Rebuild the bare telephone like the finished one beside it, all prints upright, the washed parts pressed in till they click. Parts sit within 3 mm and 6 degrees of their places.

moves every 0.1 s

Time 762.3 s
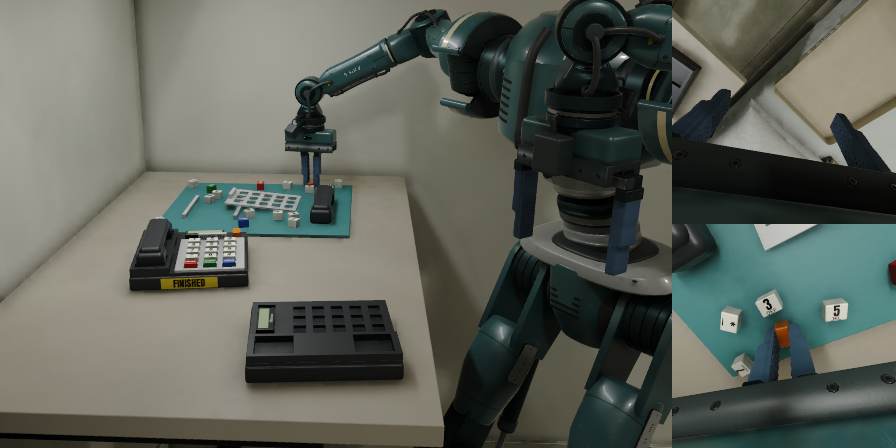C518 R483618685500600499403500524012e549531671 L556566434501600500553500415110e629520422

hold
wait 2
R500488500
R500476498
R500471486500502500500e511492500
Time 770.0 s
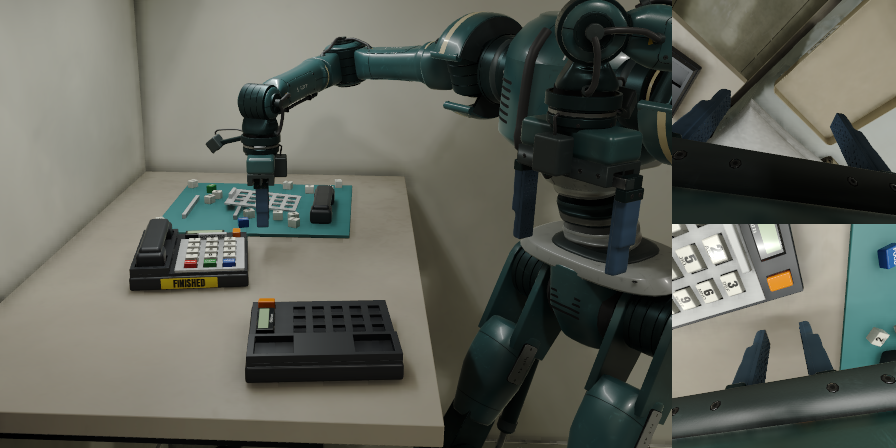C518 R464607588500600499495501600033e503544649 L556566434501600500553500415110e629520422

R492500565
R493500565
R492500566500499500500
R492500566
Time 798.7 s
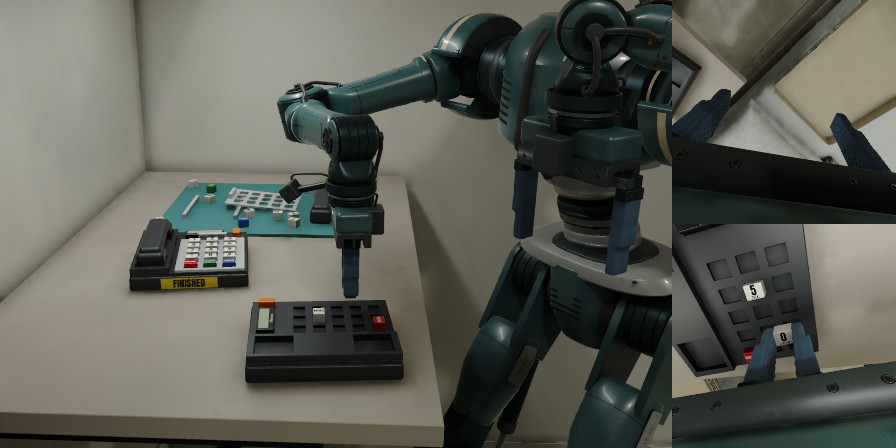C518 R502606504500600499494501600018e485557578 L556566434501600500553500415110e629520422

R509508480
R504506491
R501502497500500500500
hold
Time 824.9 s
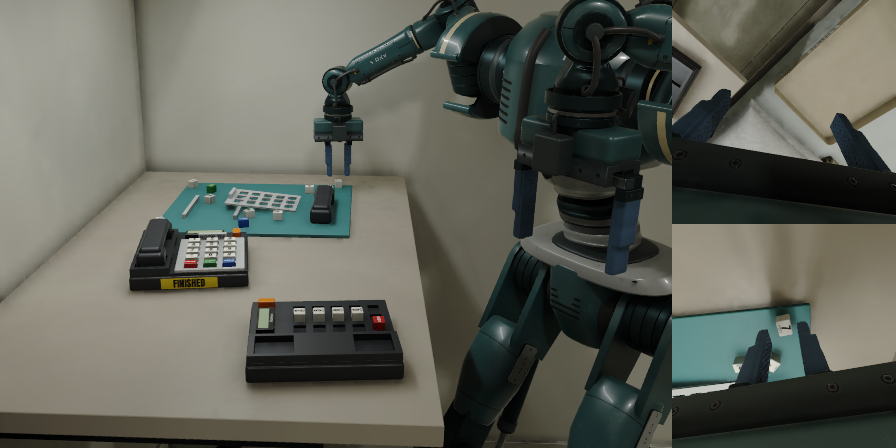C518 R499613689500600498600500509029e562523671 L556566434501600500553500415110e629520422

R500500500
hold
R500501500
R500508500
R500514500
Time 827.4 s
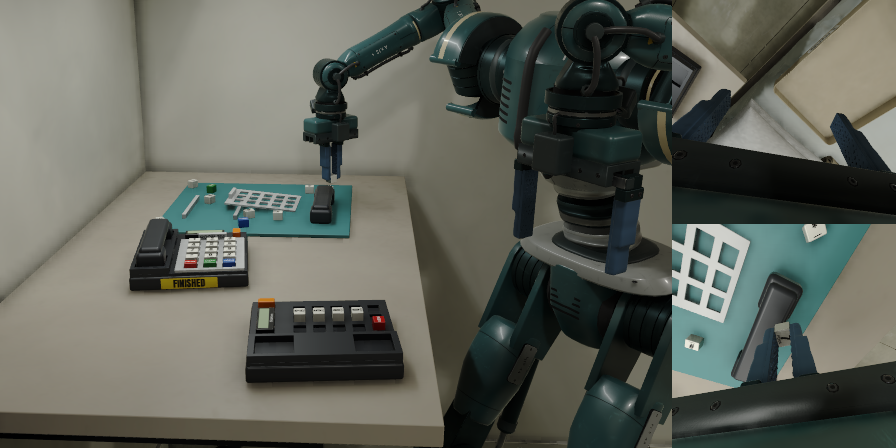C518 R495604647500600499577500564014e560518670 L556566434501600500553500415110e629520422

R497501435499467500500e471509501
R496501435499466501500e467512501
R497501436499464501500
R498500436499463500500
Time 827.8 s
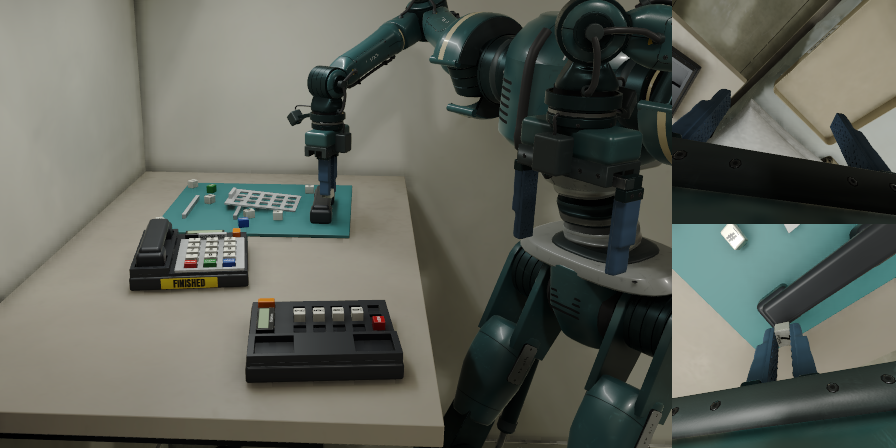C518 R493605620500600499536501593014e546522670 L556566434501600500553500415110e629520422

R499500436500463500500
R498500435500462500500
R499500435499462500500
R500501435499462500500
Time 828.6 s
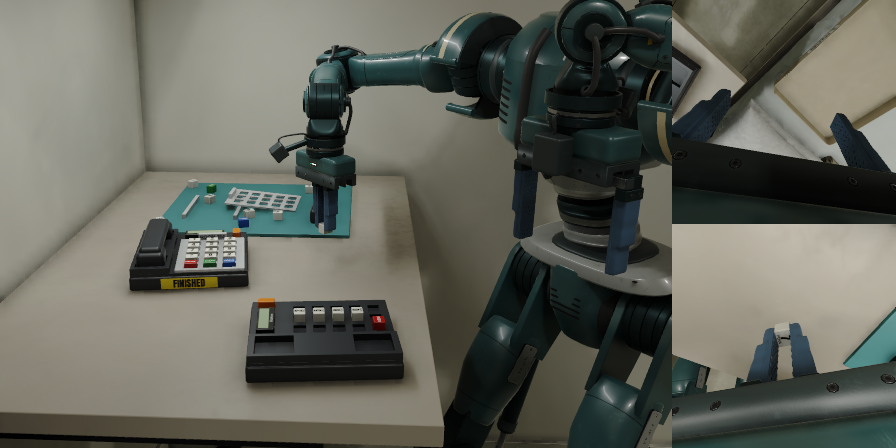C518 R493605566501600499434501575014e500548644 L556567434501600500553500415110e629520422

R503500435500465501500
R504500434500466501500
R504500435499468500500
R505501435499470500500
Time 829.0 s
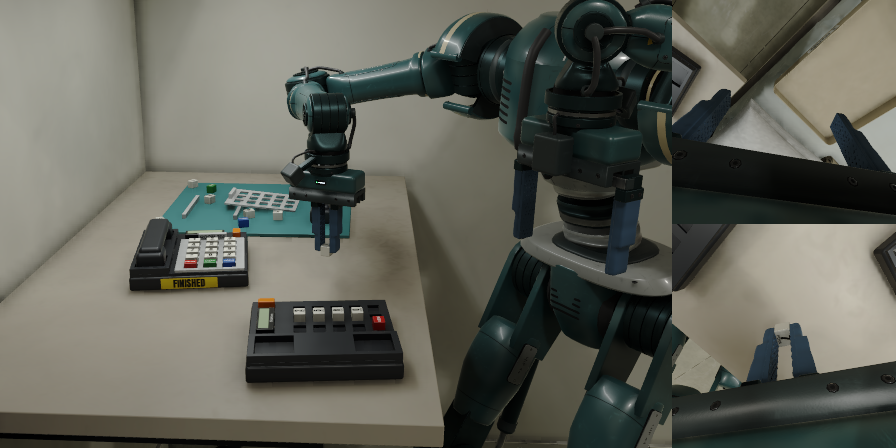C518 R494605538501600499406501535014e486555617 L556566434501600500553500415110e629520422

R505501435499472500500
R506500435499475500500
R507500435499478500500e500497436
R507501436499482501500
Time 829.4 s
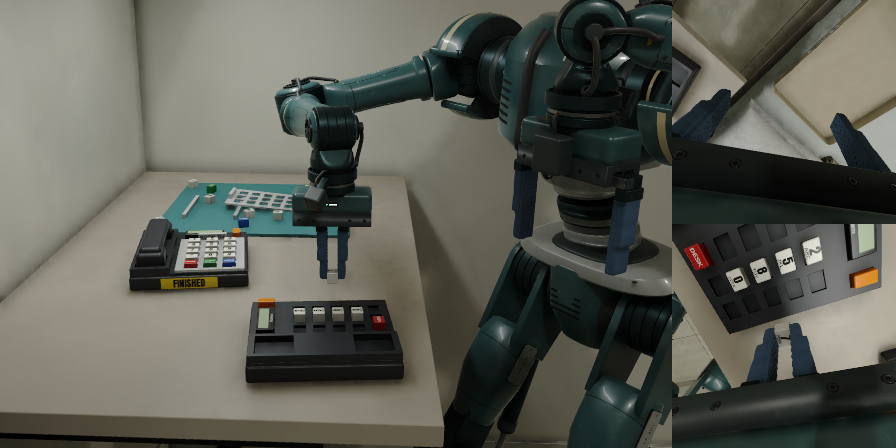C518 R497605511501600499400501500014e483556589 L556567434501600500553500415110e629520422

R506503442499490501500
R506505451
R504508464499500500500
R502509477
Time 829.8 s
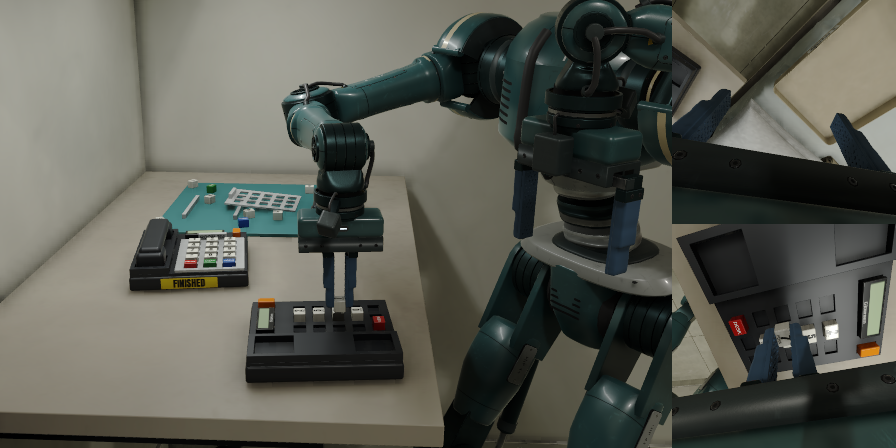C518 R499607492500600499400500494014e487556568 L556566434501600500553500415110e629520422

R501507490
R500503497
hold
hold
R500505501
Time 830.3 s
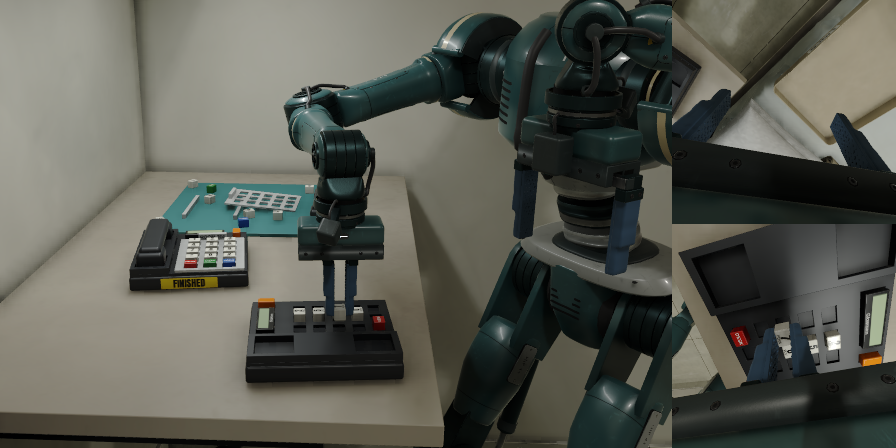C518 R499608491500600499400500495014e488557566 L556566434501600500553500415110e629520422

R500510501
R500512501
R500510501
R500511501
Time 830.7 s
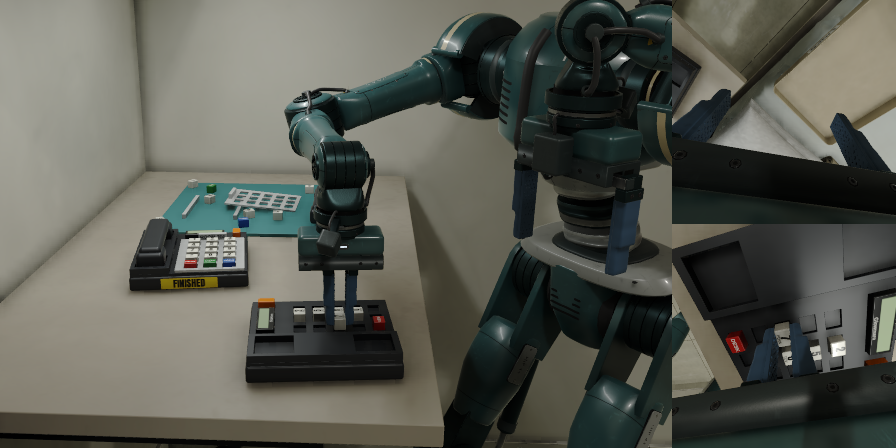C518 R499612491500600499400500495014e489558567 L556566434501600500553500415110e629520422

R500513500
R500513501
R500514501
hold
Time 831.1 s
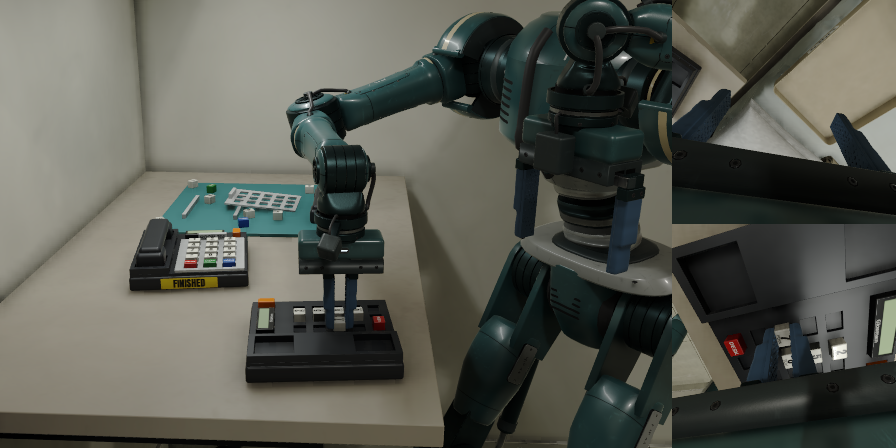C518 R499613491500600499400500495014e489559566 L556566435501600500553500415110e629520422

hold
R500506501
R500500501
R500498501
hold
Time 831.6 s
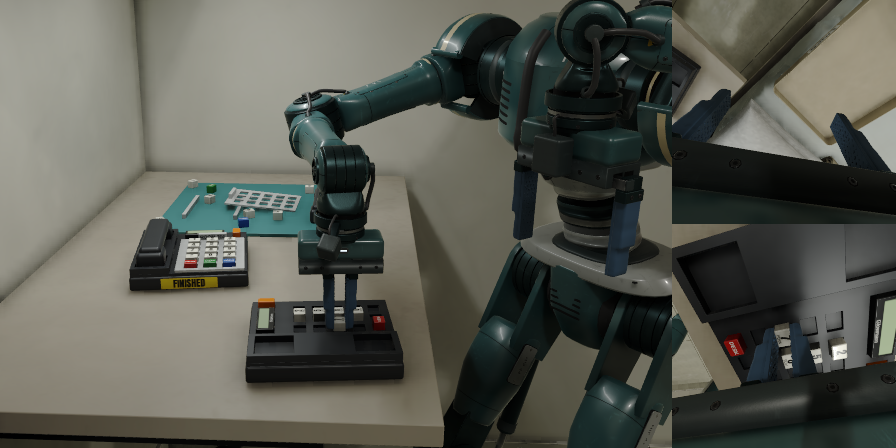C518 R499613491500600499400500495014e489559566 L556567434501600500553500415110e629520422

hold
hold
R500498500500500500510
R500498500500500500505
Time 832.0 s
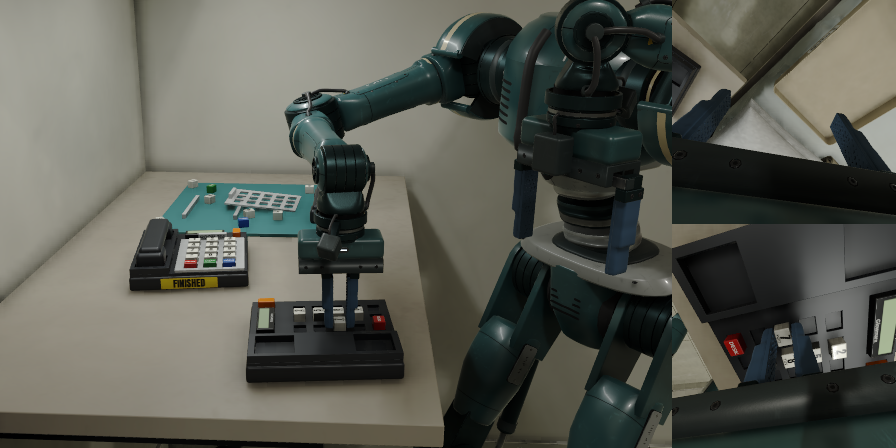C518 R499613491500600499400500495022e489559566 L556566434501600500553500415110e629520422

hold
hold
R500499500
R500490500
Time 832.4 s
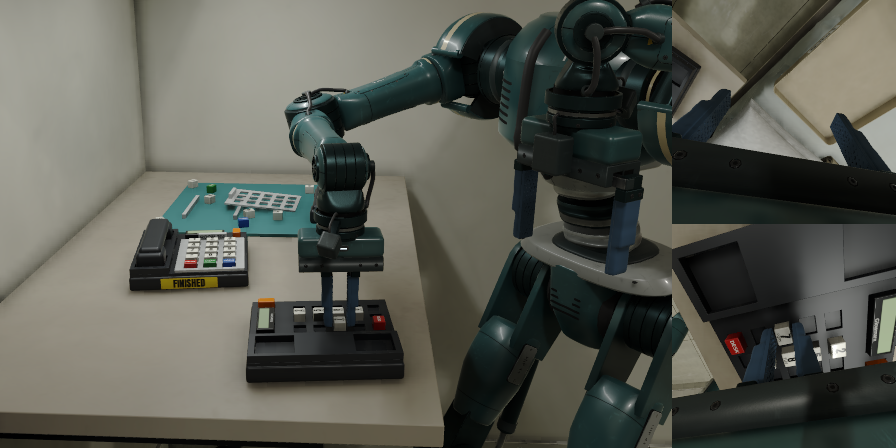C518 R499612491500600499400500495019e489558566 L556566434501600500553500415110e629520422

R500481503500500500514
R498484520500498500500
R497493539500497500500
R495498555500496499500
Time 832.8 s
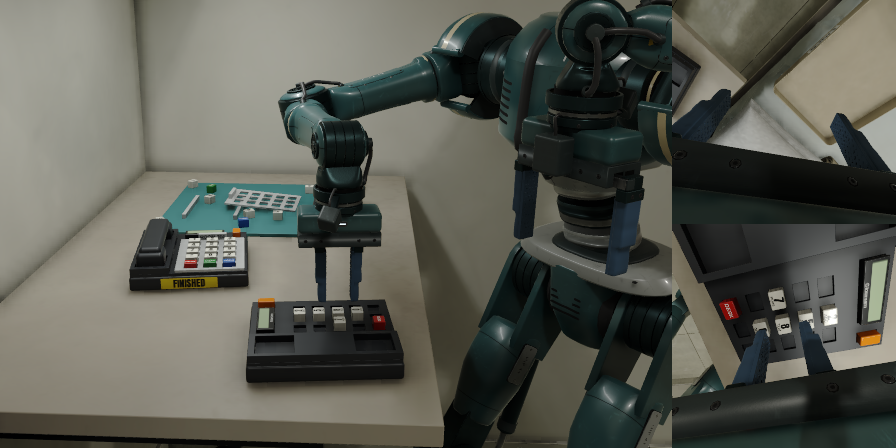C518 R498607499500600499400500492033e486556574 L556567434501600500553500415110e629520422

R495499561500494499500
R495500565500493500500
R495500566501493500500
R496500566501492499500
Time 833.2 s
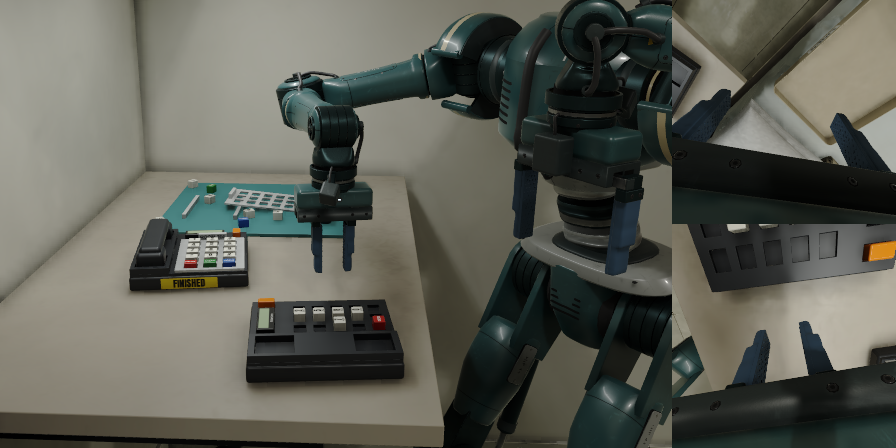C518 R496606529500600498402499482033e483555600 L556566434501600500553500415110e629520422

R496500565501491499500
R496500565500491500500
R496500565500491500500
R497500565500491500500
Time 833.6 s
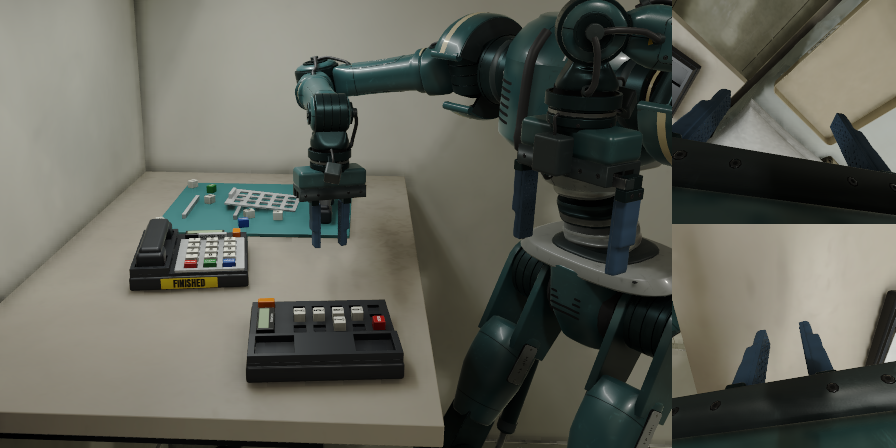C518 R495606552500600498404499471033e490551629 L556566434501600500553500415110e629520422

R497500565501490499500
R497500565501490499500
R497500565501490500500
R497500565500491500500
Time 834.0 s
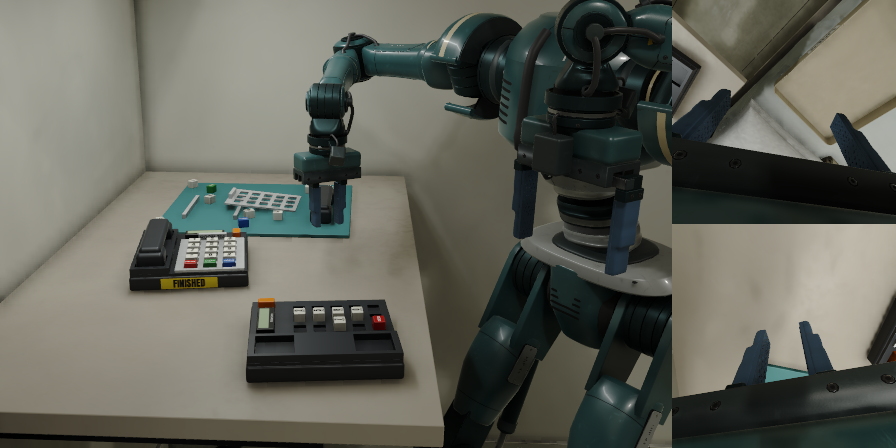C518 R493607583500600499410499456033e508542654 L556566434501600500553500415110e629520422

R498500565500491500500
R498500565500490500500
R498500565501490500500e557475523
R498500565500491500500
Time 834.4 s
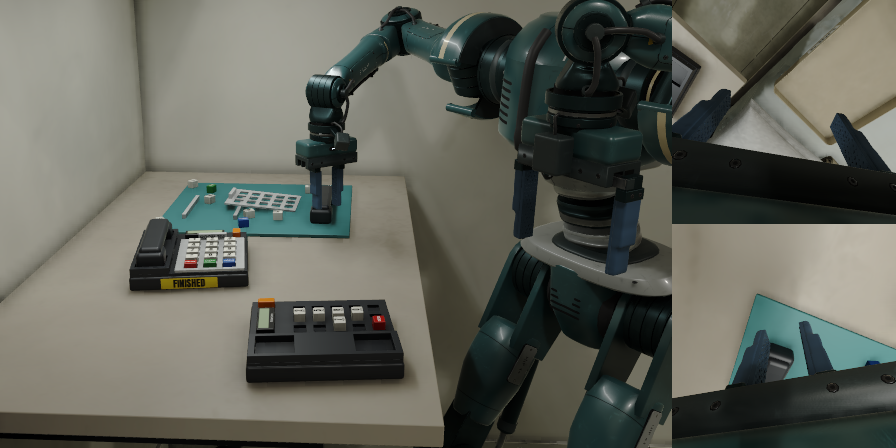C518 R493607607500600499416499445033e533529668 L556566434501600500553500415110e629520422

R498500564500491500500
R499500565500491500500
R499500565500491500500e538488503
R500500565501492500500e531493501
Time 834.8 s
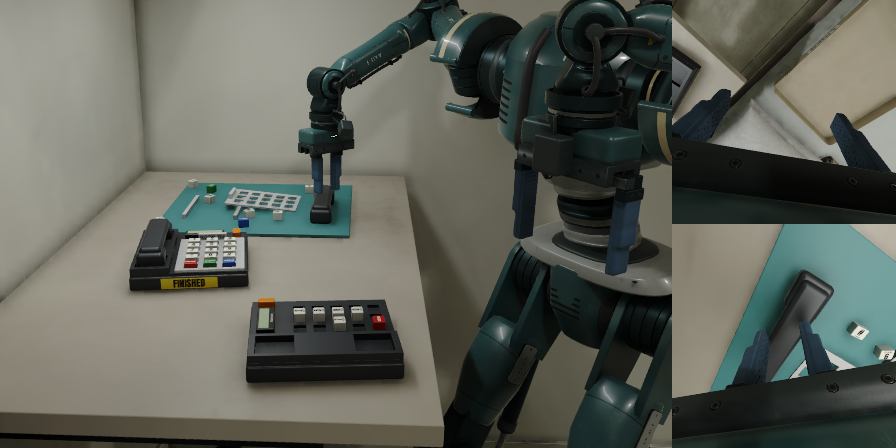C518 R493607638500600498424499435033e552522670 L556566434501600500553500415110e629520422

R500500565501493500500e524496500
R500500564500494500500e520499500
R499501564500494500500
R500504558
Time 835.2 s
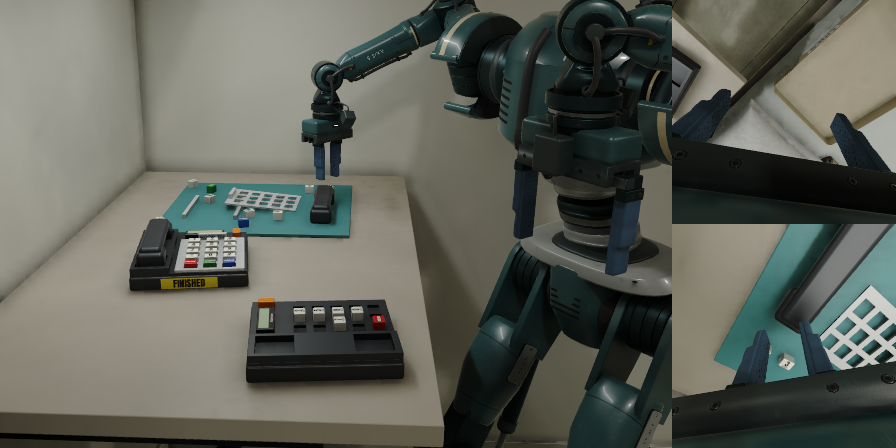C518 R493607665500600498430499429033e561521670 L556566434501600500553500415110e629520422

R500507549501497500500
R500512530
R500516513
R500512502
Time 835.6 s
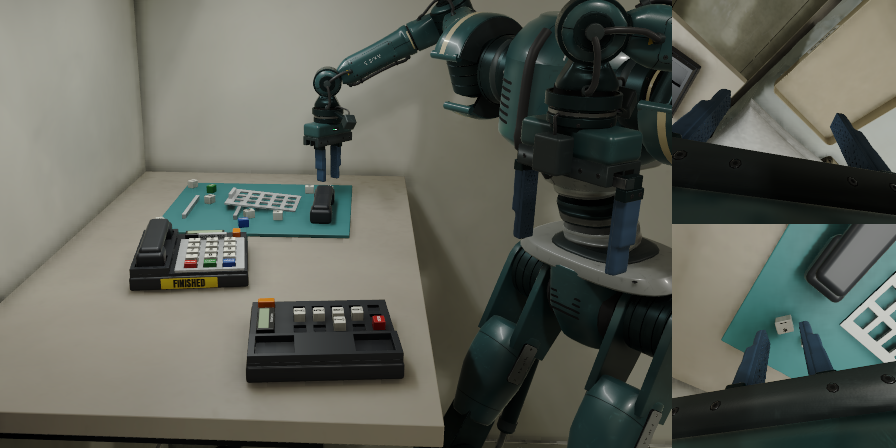C518 R493612676500600499431499427033e560523671 L556566434501600500553500415110e629520422

R500504500
hold
hold
R500508500500499500500
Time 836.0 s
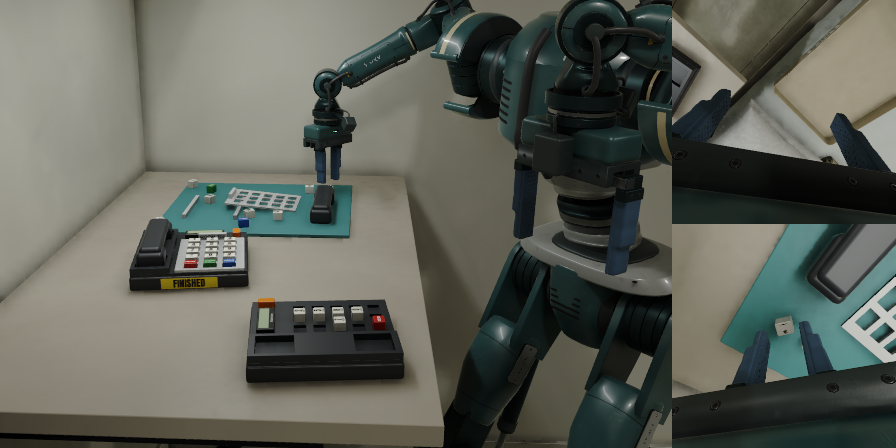C518 R493613676500600499431499427033e560523671 L556566434501600500553500415110e629520422

R499515500500498500500e496509502
R499514500e496507501
R500509500e497502500
Re499501500
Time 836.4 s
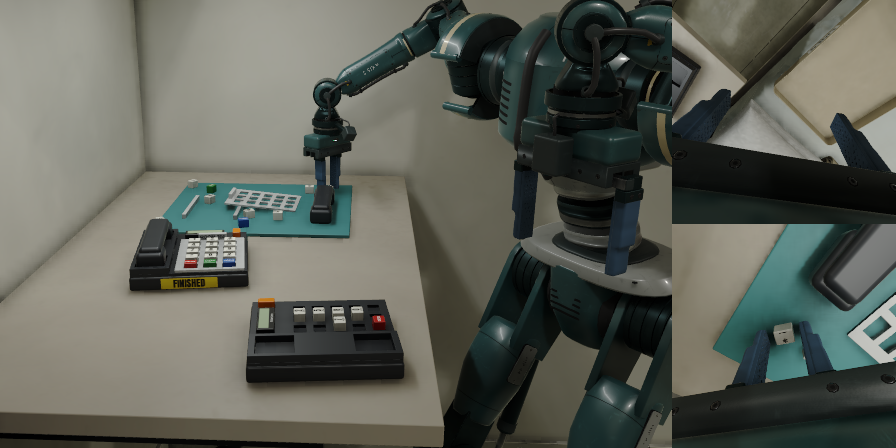C518 R493618676500600499433499426033e558525671 L556567434501600500553500415110e629520422

hold
hold
R500500500500500500466
hold
hold
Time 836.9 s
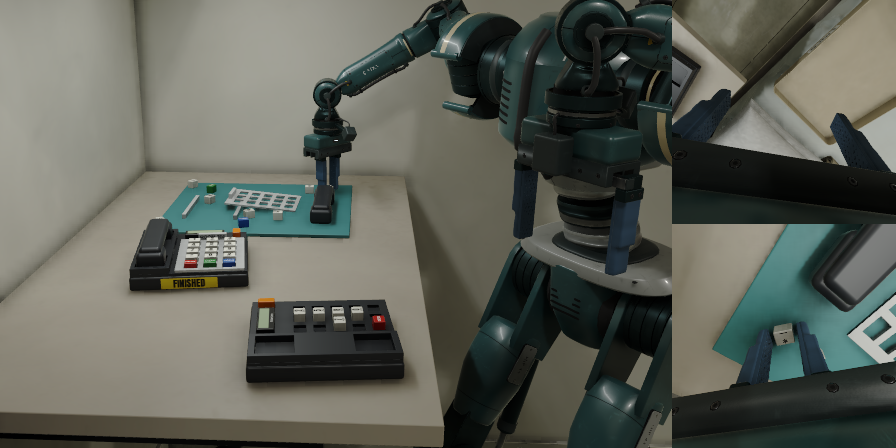C518 R493618676500600499433499426024e558525671 L556566434501600500553500415110e629520422

hold
hold
hold
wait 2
R500488500
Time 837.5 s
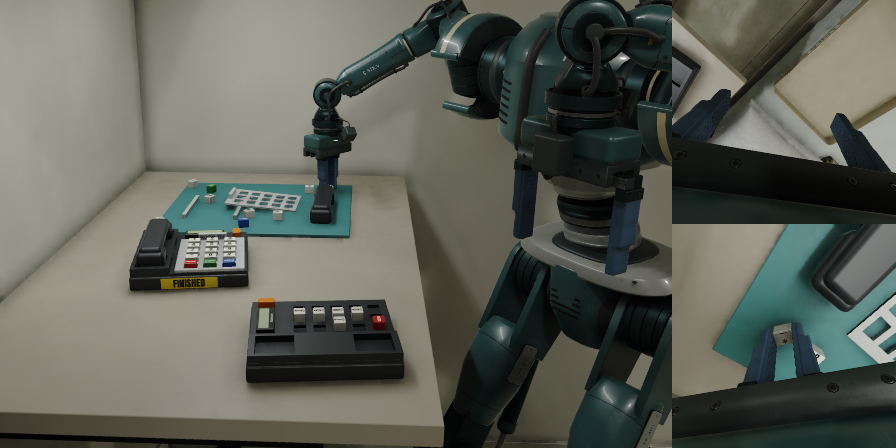C518 R493618675500600499433499426018e558525671 L556566434501600500553500415110e629520422

R499476498
R499470485500499500500
R498473469500497500500
R498481453500495500500e502494499
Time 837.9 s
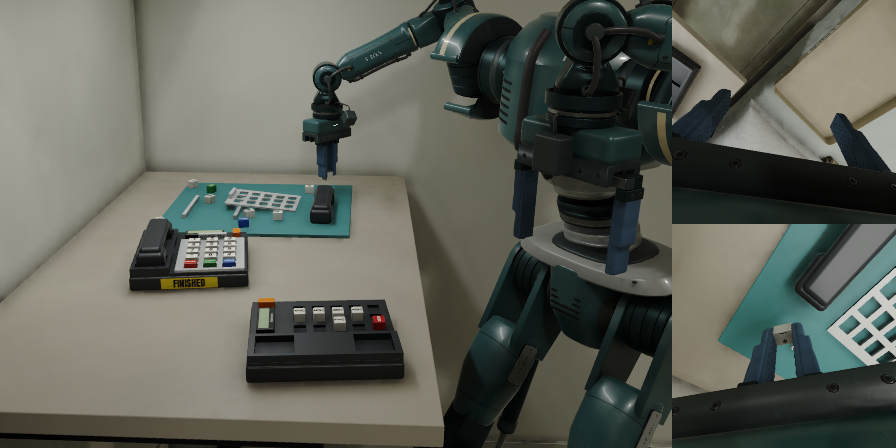C518 R492608671500600499434499425018e561521670 L556566434501600500553500415110e629520422

R498491442499494500500e494499500
R498497436499493500500e485501500
R498499434500492500500e478503500
R499500434500492500500e473506500
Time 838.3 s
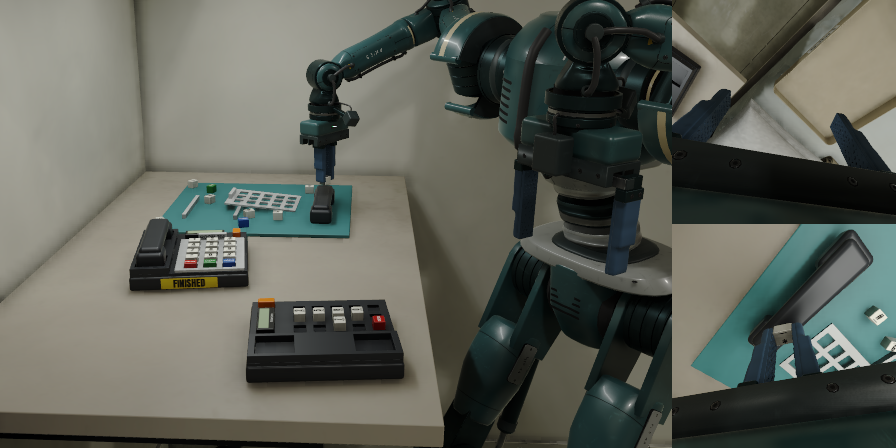C518 R491604644500600499442500419018e556521670 L556567434501600500553500415110e629520422

R500501435499491500500e468510499
R501501436499491500500
R501500435499491500500
R502500435500490500500
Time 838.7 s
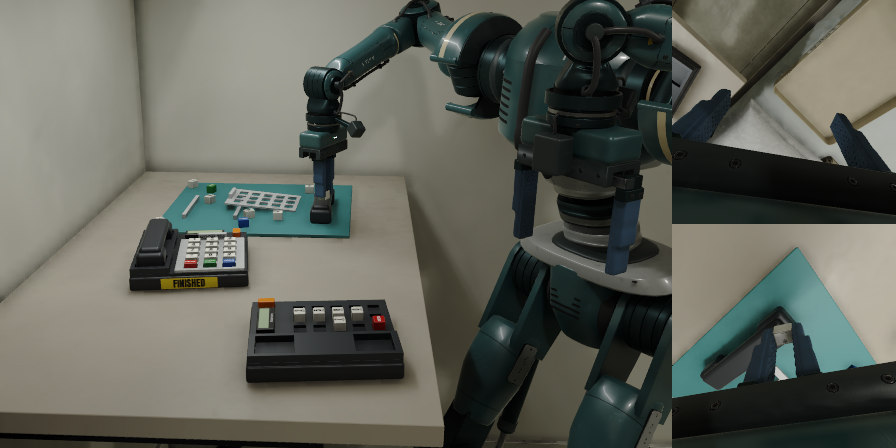C518 R491605616500600499453499412018e540526669 L556566434501600500553500415110e629520422

R503500436500489500500
R503500436499490500500
R504500435499490500500
R504501435500490500500
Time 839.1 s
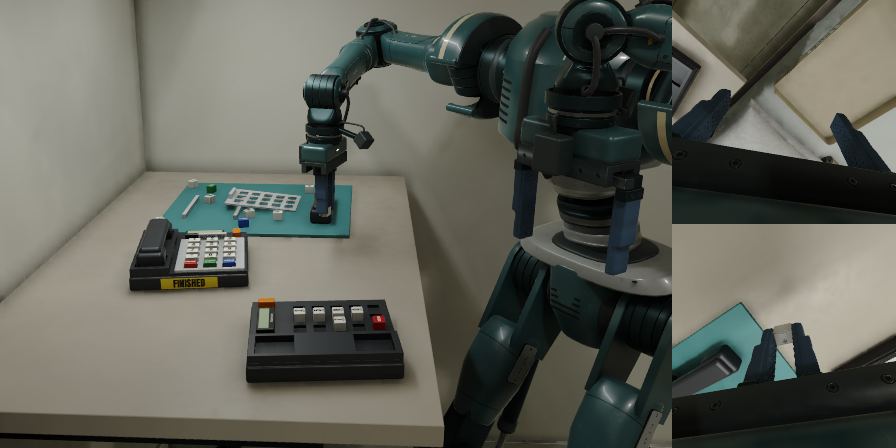C518 R492604593500600499465499406018e517537660 L556566434501600500553500415110e629520422

R505501435500489500500
R505500436500489500500e450527447
R506500435499490500500e456522440
R507500435499490501500e462517436
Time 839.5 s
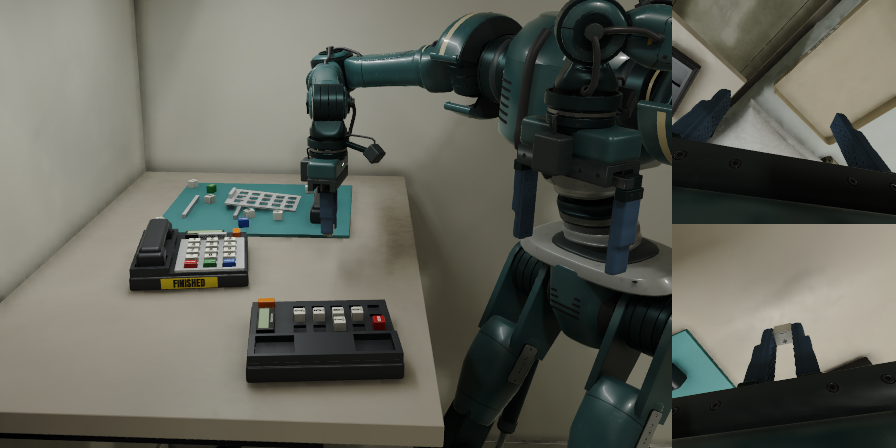C518 R494605562500600499481499402018e495549638 L556566434501600500553500415110e629520422

R508500435499490500500
R509500435500491500500
R510500436500492500500
R510501436499492501500
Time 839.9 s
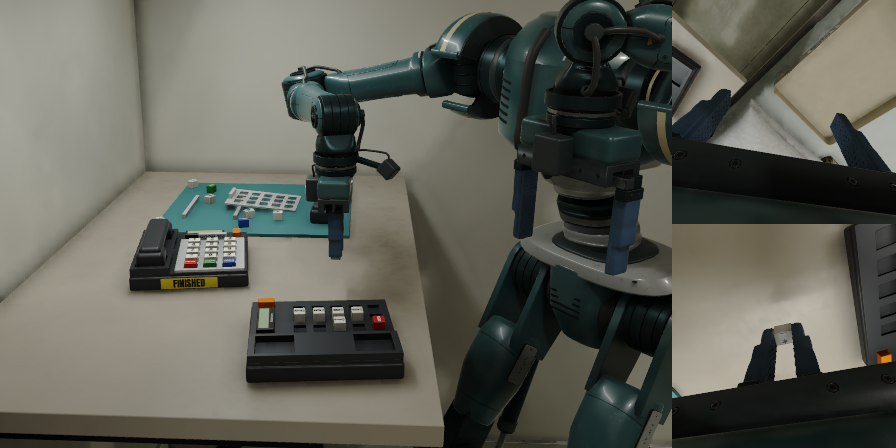C518 R497605538501600500492500400018e484555609 L556566434501600500553500415110e629520422

R510501436499492501500
R511500436499493500500
R512500437499495500500
R511503442499496500500
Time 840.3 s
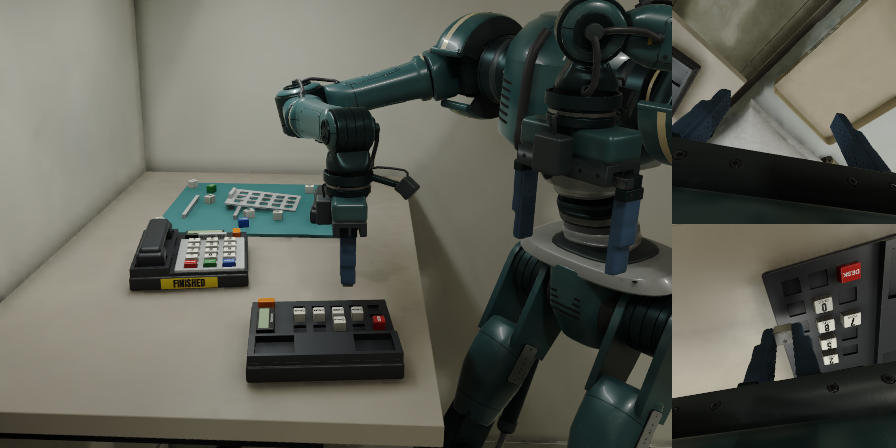C518 R502605508500600499503499400018e484556581 L556566434501600500553500415110e629520422

R510505451
R507507464
R504509477
R501507489
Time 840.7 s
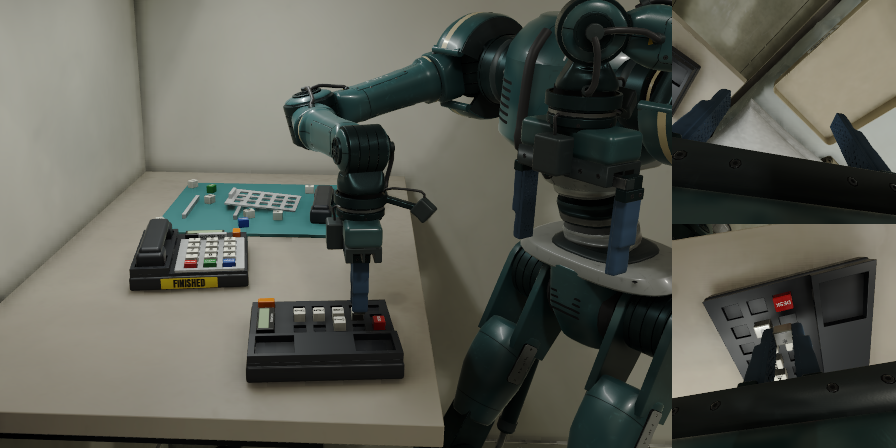C518 R506607492500600499505499400018e489557566 L556566434501600500553500415110e629520422

hold
hold
hold
R500505501500499500500
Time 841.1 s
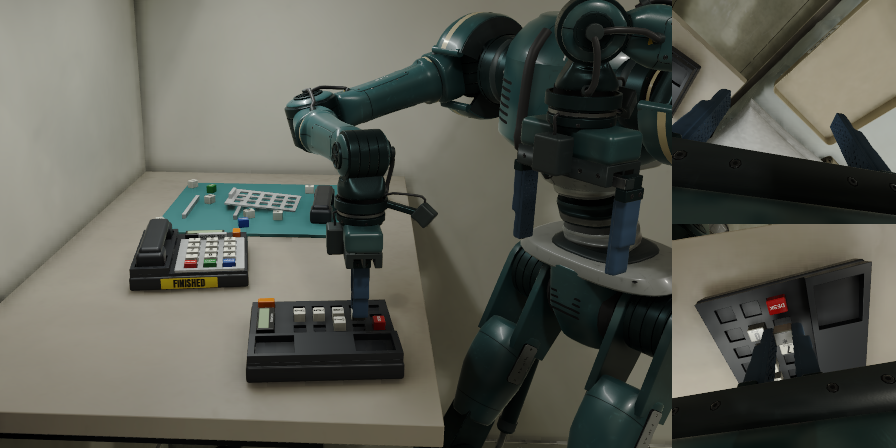C518 R506608491500600499505499400018e489557566 L556566434501600500553500415110e629520422

R501510501
R501511501
R500510501
R500511500
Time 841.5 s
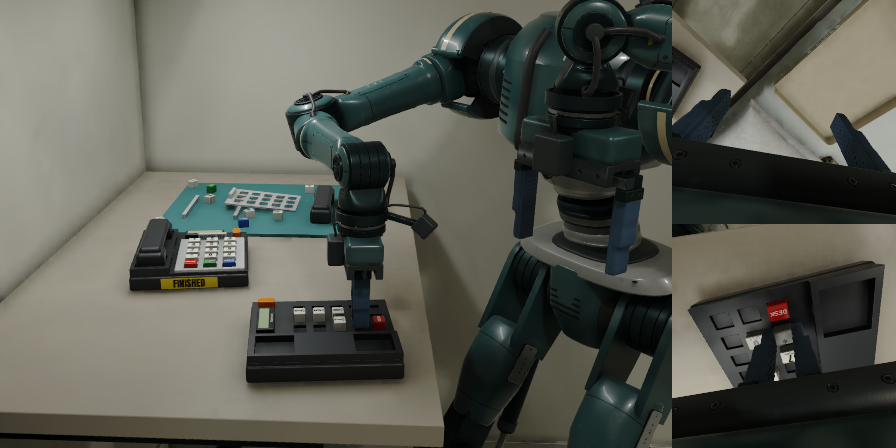C518 R506612492500600499506499400018e489559566 L556566434501600500553500415110e629520422

R500512500
R501512500
R501513501
hold
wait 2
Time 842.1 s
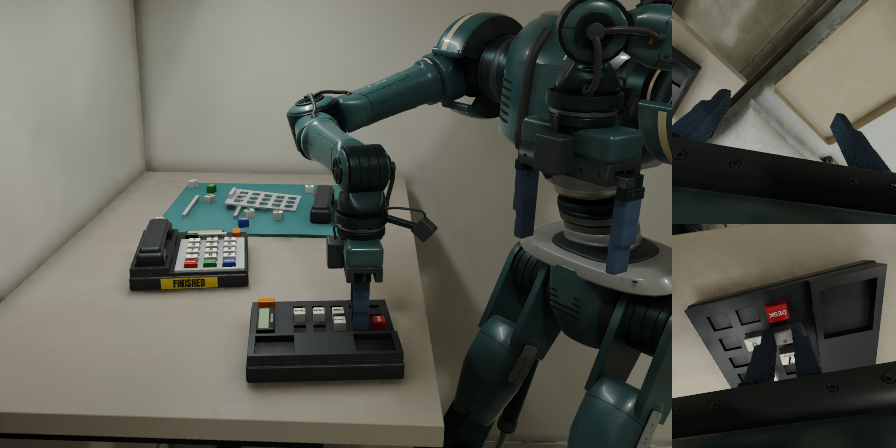C518 R506613492500600498506498400018e489559566 L556566435501600500553500415110e629520422

R501506501
R501500501
R501498501
hold
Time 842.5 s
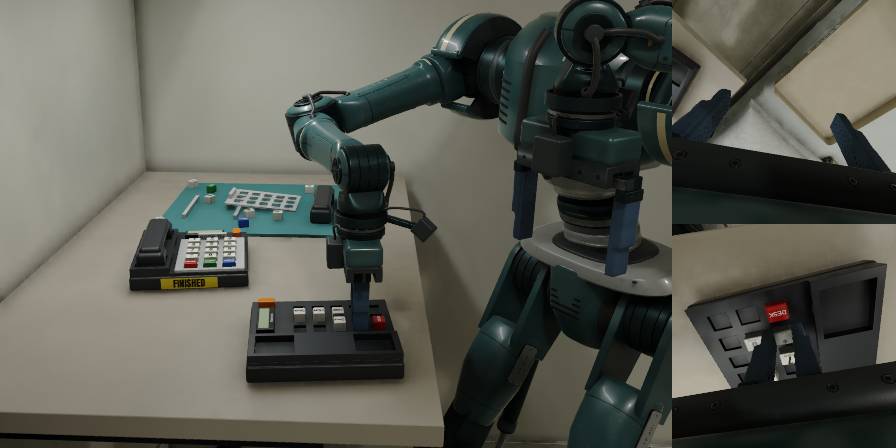C518 R506613492500600499506499400018e489559566 L556567434501600500553500415110e629520422

hold
hold
R500499499
R501499498500500500510
R500500498500500500503
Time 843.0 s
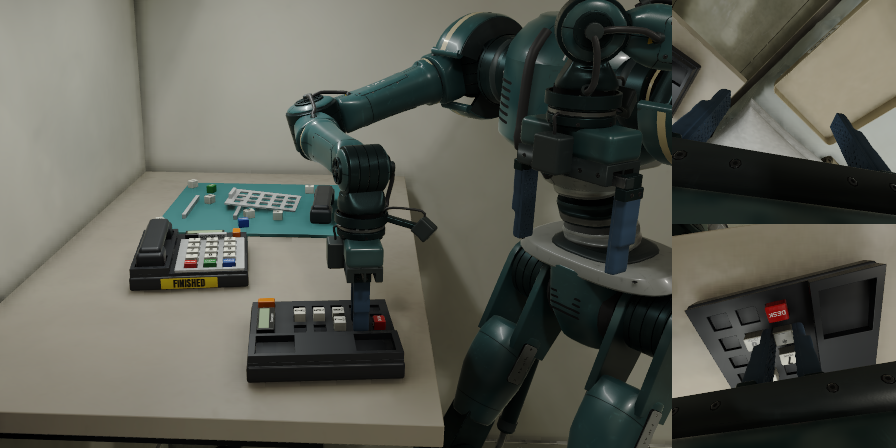C518 R506613491500600499507498400024e489559566 L556566435501600500553500415110e629520422

R500499498
R500494500
R500488500
R499485500
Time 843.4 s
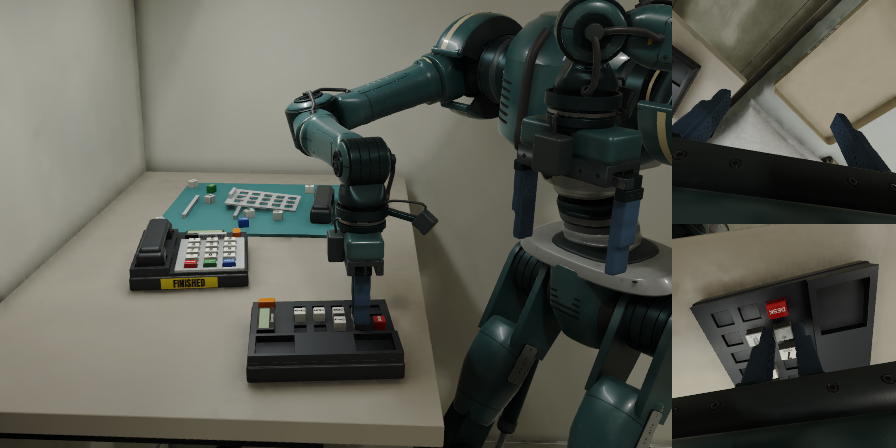C518 R506610491500600499506499400021e489558566 L556566434501600500553500415110e629520422

R499487503500500500508
R495492519
R489497537
R484500551500501500500
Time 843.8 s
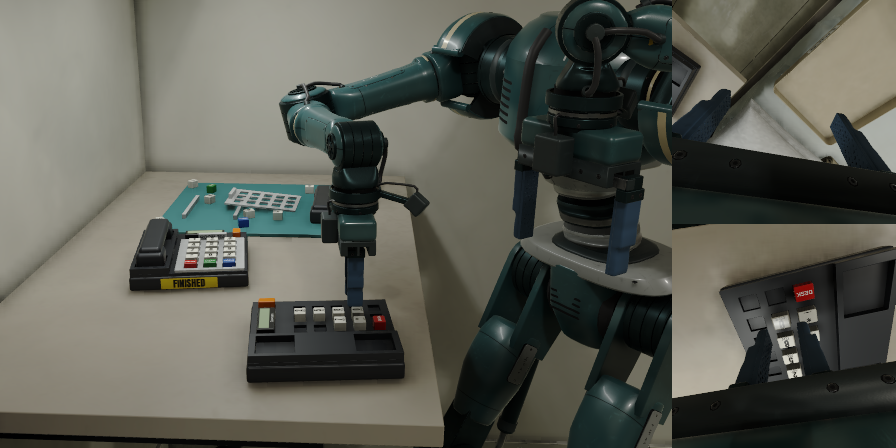C518 R504607499500600499506499400029e486557573 L556567434501600500553500415110e629520422

R483501557
R483500560
R483500561501501500500
R483500561
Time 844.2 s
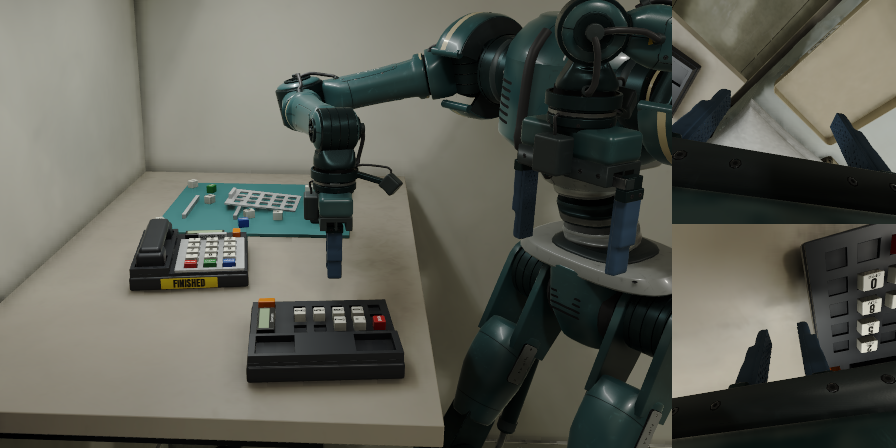C518 R496607527500600498505498400029e483556598 L556566434501600500553500415110e629520422

R483501560
R483500560500501499500
R483500560
R483500560
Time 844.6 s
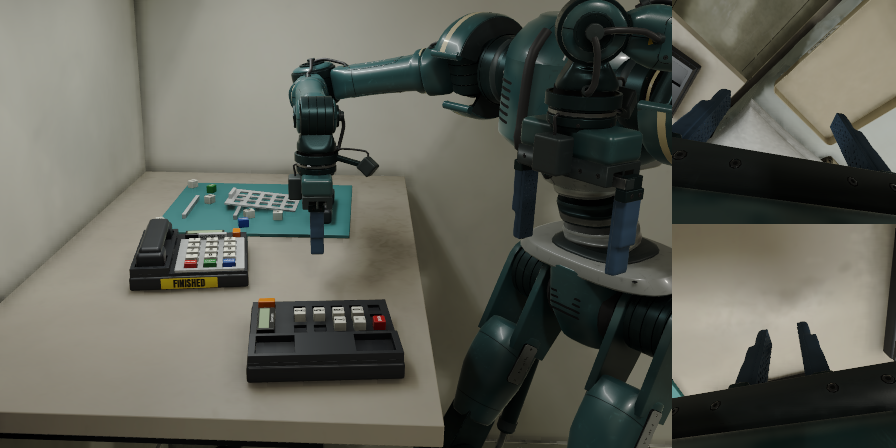C518 R489607552500600498504498400029e488552625 L556566434501600500553500415110e629520422

R483500560501501500500
R483500560
R483500560
R482500560500501500500
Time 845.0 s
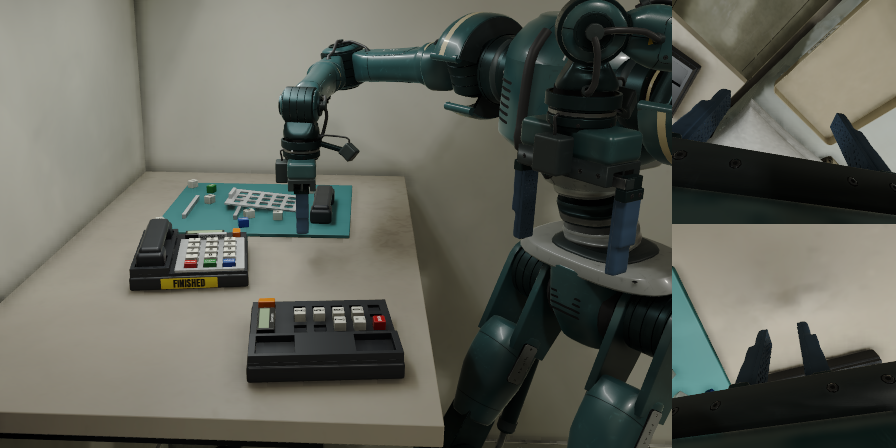C518 R482607577500600498503498400029e502545647 L556566434501600500553500415110e629520422

R482500560
R482500560501501500500
R483501560501501500500
R483501560
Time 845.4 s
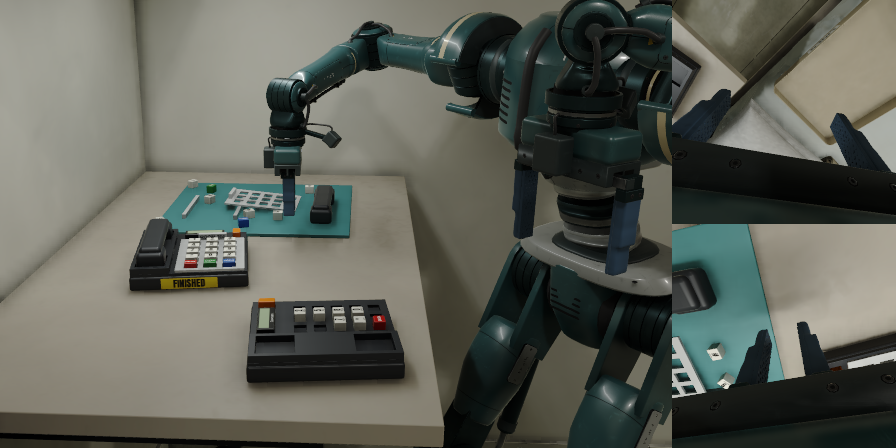C518 R475607603500600499502499400029e517537661 L556566434501600500553500415110e629520422

R483502559500501500500
R484505553
R487509545e515495507
R491511532e507500503
